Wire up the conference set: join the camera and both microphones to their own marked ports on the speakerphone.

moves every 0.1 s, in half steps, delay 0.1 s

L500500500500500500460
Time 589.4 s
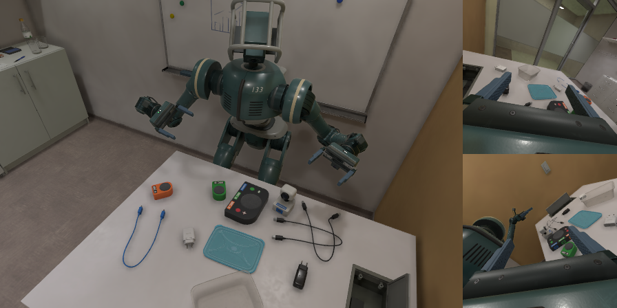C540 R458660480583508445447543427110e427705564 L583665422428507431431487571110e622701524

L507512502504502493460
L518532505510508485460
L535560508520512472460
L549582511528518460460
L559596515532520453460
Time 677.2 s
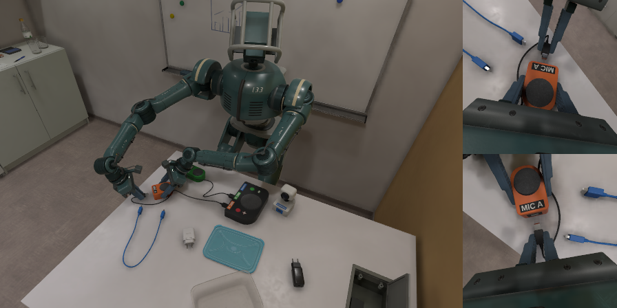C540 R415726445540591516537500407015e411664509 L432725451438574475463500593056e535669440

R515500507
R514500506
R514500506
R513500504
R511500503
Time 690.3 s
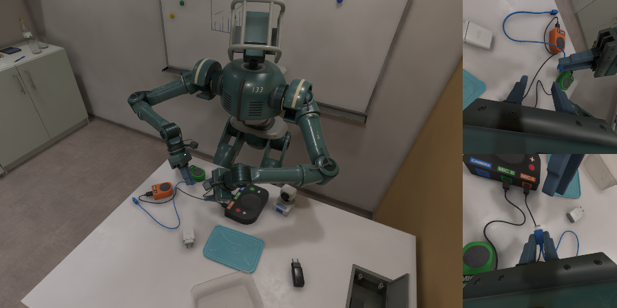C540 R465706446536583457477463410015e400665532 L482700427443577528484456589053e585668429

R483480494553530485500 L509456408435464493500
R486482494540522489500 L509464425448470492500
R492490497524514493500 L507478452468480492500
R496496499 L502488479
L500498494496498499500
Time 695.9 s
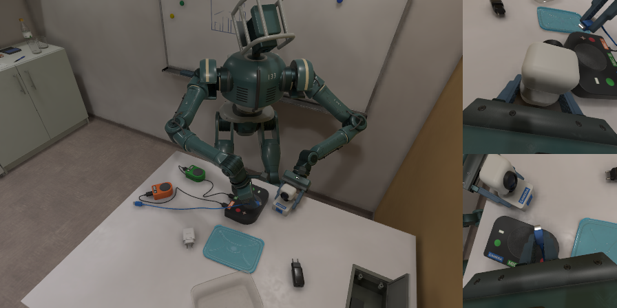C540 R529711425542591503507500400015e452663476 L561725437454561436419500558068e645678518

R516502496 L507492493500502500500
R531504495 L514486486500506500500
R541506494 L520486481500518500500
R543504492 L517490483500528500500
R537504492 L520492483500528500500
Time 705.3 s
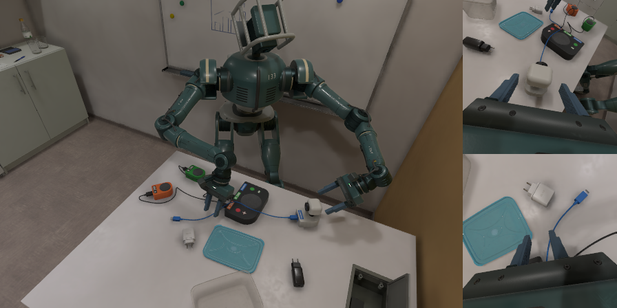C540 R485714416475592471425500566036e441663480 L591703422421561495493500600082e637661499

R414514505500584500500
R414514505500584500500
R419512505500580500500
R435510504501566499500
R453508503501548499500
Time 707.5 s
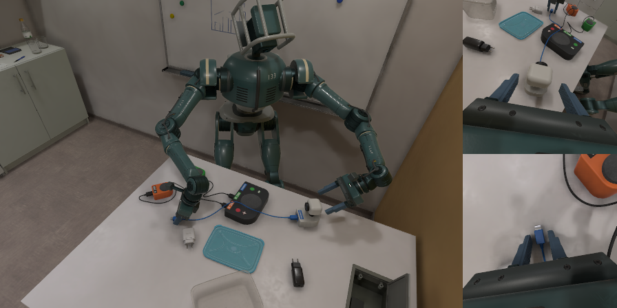C540 R454728419457590503506500600028e441669483 L591703422421561495493500600082e637661499

R500498500
R500498500
hold
hold
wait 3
R501478501 L496476501500500500460
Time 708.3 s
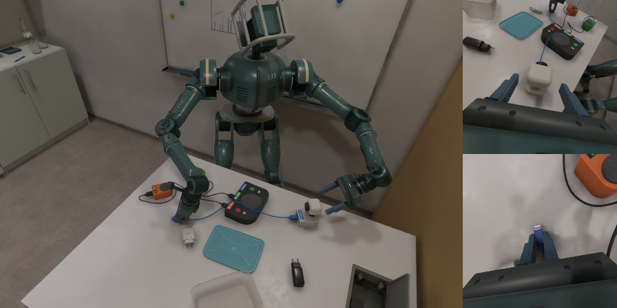C540 R454728419457590502506500600015e440669483 L591703422421561495493500600082e637661499

R504454504501496499500 L484454504500502500460
R512436519499474499500 L449452519500516497460
R523436536500448500500 L414474532500532494460
R533446549501430501500 L395498540499538496460e467492471
R540456553501422501500 L395516540499536496460
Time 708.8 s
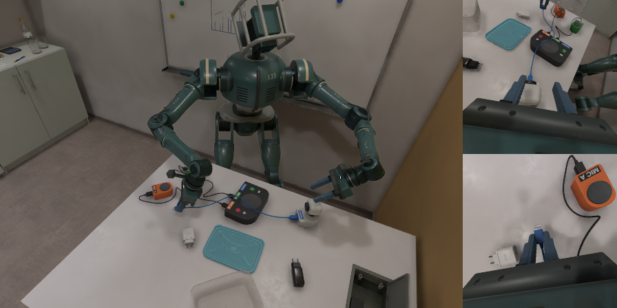C540 R457717423458591494487501599015e433665485 L581695425422563504505500600054e636658497

R546466553500420500500 L397532540499536496500
R547472552501420499500 L402542539499534496500
R550480552503420500500 L406556538500532497500
R553486549501420501500 L414562532500530497500
R553492546500420500500e467482529 L433556526500524497500
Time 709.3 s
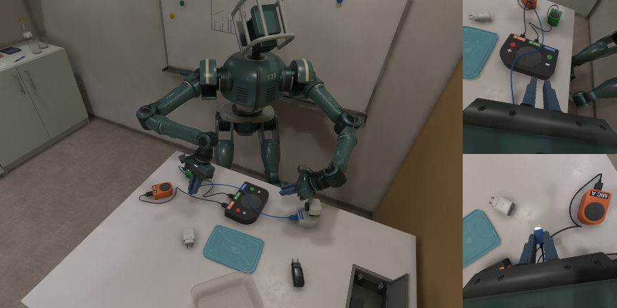C540 R470707438474591466421500561015e420660494 L552705436430566529538500592014e623661489

R554498545500420500500 L453542517499516499500
R557504545500420500500 L477524508
R559512544500420500500 L491510503499502499500
R559518544500422500500
R560522542500422500500 L500498500500500500500
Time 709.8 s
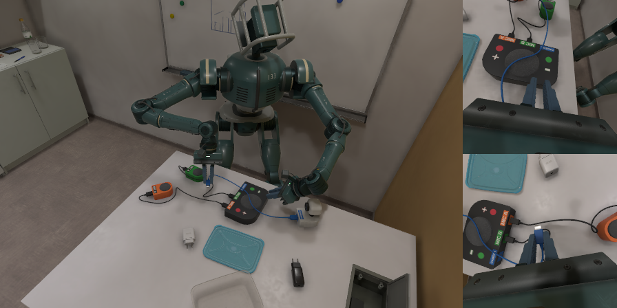C540 R484708450503590457400500492015e413658501 L544713440435567535548500588014e613665486

R559530541501420501500
R560536539500420500500
R561542538500420500500e506508494
R560546537500424500500e514510486
R549540528500436500500e516510485
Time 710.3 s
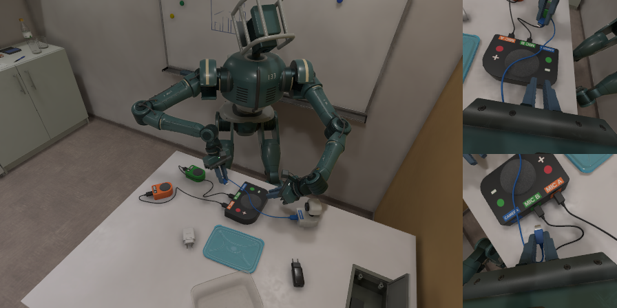C540 R500717460530591470430500429015e413660503 L544713440435567535548500588014e613665486

R534530520500454500500
R518514510500476500500
R507506504500492500500
hold
hold
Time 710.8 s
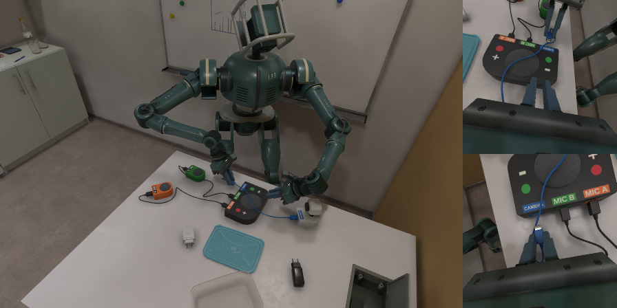C540 R507722464537591480453500412015e416662500 L544713439435567535547500588014e613665486

hold
R493500490 L499504499497500494500
R489502480 L497510497493500487500
R488508476 L493516496489500480500
R492514477 L493522496486500477500
R502518484 L494520497488500479500
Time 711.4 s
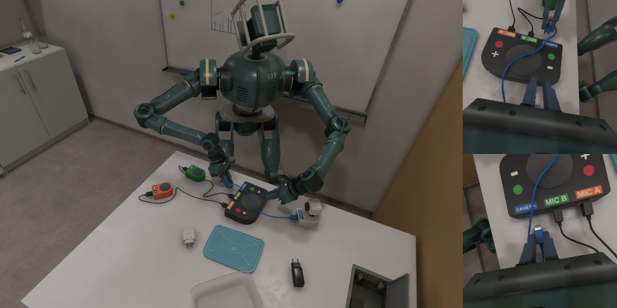C540 R505723461537591480452500412015e415662500 L543715439440574532547500588014e612663486

R510520490 L497516497490500484500
R514514497 L499512499
R517504506 L499514499
R514498512 L500516500
R510498516 L500514500
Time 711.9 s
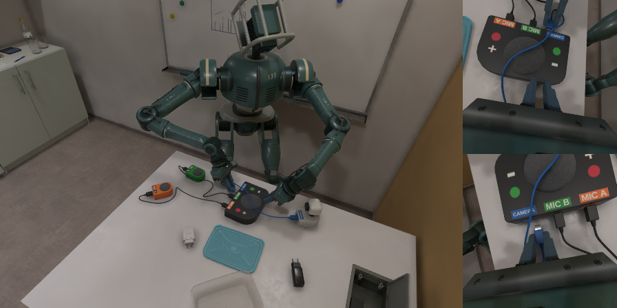C540 R508727460537591480452500412015e418664498 L542720438449582527547500588014e611662485

R510498516 L499512501
R508498514
R505498509
hold
hold
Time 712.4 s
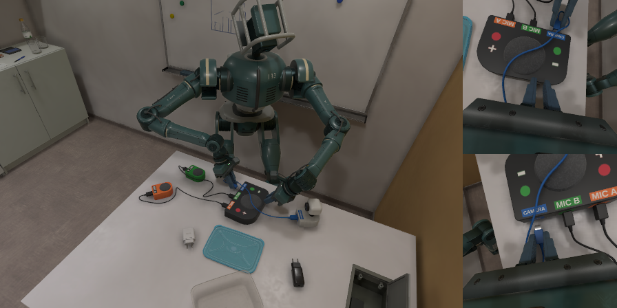C540 R509726463537591480452500412015e418665498 L542720438449582527547501588014e611663485

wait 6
R499502499
hold
hold
hold
R507498493
R514496489
R519496488
R514500492
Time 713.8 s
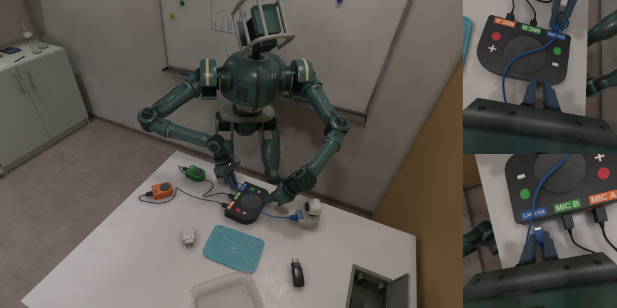C540 R510726462537591480452500412015e420665497 L542720438449582527547501588014e611663485

R510500493
hold
R504504496
R504506496 L499512501
R503508497
R503510497
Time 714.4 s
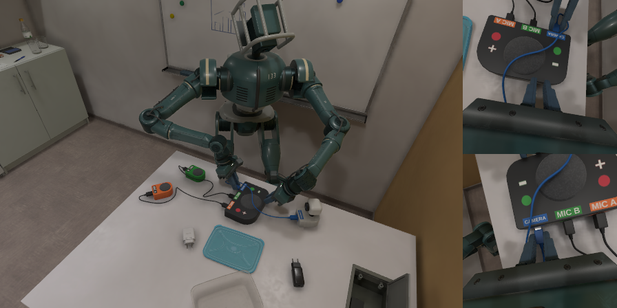C540 R513725461537591480452500412015e421666495 L542720438449582527547501588014e611663485

R503508497
R503506497
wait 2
R511504492499500499500 L497512503
R520502489 L496514504
R523502486499500496500 L491514505503500500500
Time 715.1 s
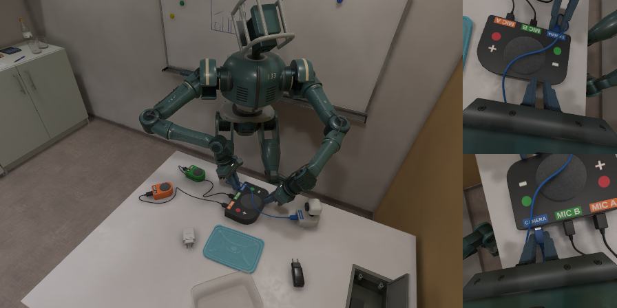C540 R513725460537591479452500412015e421666495 L542720438449582527547501588014e611663485

R523502486497500494500 L487514510
R523504486496500493500 L483514511503502503500
R527504485495500491500 L480514514
hold
L478514515
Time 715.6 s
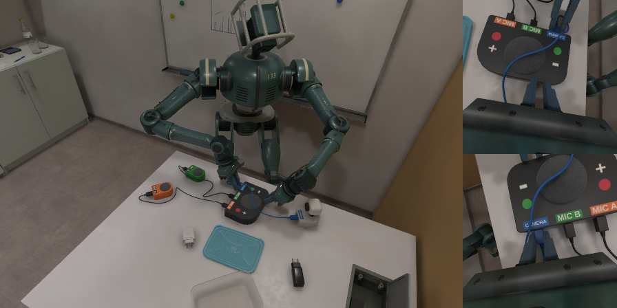C540 R514725460537590479452500412015e422666494 L542720438449582527547501588014e611663485

hold
hold
R523502486496500493500 L483514511
R520502489497500494500 L487514510
R514502492499500496500 L493514507503500503500
R509502495499500496500 L496514504503500500500
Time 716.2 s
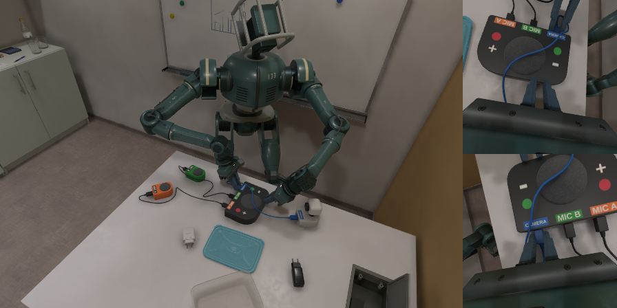C540 R514725460537591480453500412015e423666494 L542720438449582527547501588014e611663485

R503502497500500500500 L499512504501500499500
R496502501501500501500e499494499 L500512503500500497500
Re499492499
hold
hold
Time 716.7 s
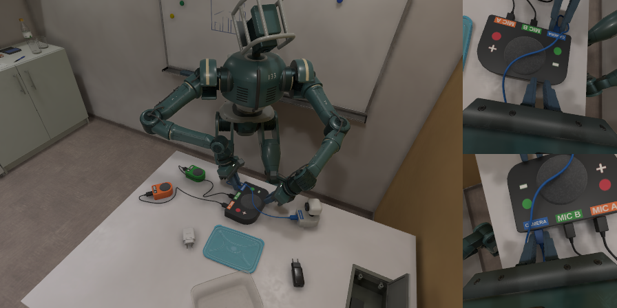C540 R514725460537591480453500412015e422666494 L542720438449582527547501588014e611663485

hold
hold
R499502501500500500512
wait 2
L500512503
R497500500 L500508503
R489488505 L500488503
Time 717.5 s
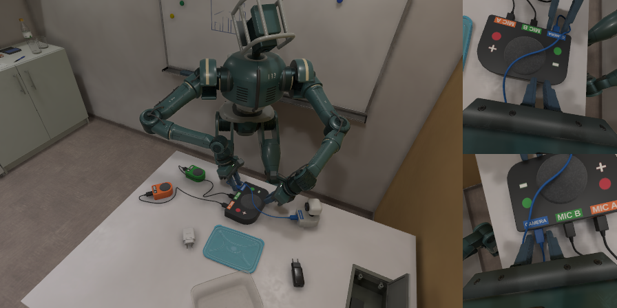C540 R514725460537591480453500412027e422665494 L542720438449582527547501588014e611663485

R479470512 L500462506
R464448523 L498430521
R458434535 L498418538
R465428547 L499434548
R482432553 L498460544
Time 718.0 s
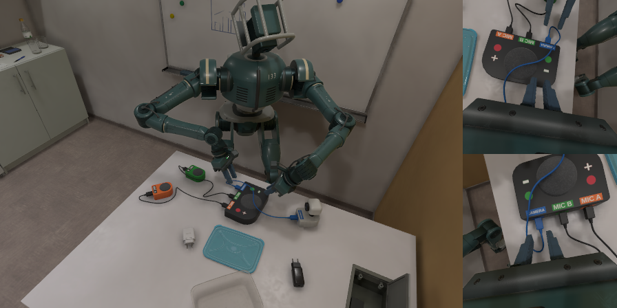C540 R507716465537591480453500412027e415660500 L542708442450582527547500588014e616657486

R492446547 L499482528
R497464534
R498482518
hold
hold
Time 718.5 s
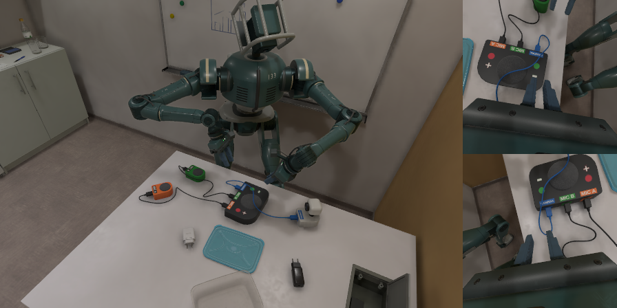C540 R504703475537591480453500412027e410655504 L542702449450582527547500588014e621655487

hold
hold
hold
hold
hold
